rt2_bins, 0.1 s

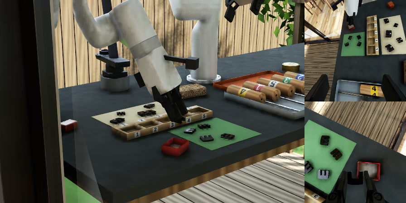R 560 -90 895, 37 29 -88, 60 -80 -1, 29. L 384 238 1084, 37 -59 -71, -93 -22 -31, 89. Camera 1568 -692 1270, -84 45 -29, 47 88 -1

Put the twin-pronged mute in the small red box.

0 131 122 124 127 128 123 254 128 128 128 128 128 128 0
